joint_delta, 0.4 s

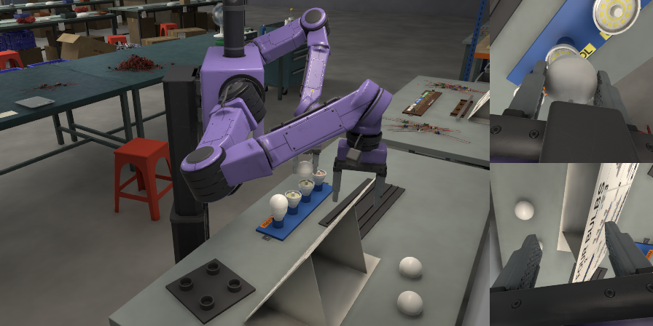R joints 119 112 80 126 -32 -144 -2, 311 -472 317, 0 0 -100, -96 27 0, 75. L joints 120 6 51 128 -69 -54 29, 283 18 139, 1 1 -100, -100 7 -1, 57. Torso joints 835. Base. Camera 62 -1239 770, 1 90 -43, 100 -2 -1

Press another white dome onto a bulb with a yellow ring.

R499498502500503499503500 L484389584459535474484490 B500500500
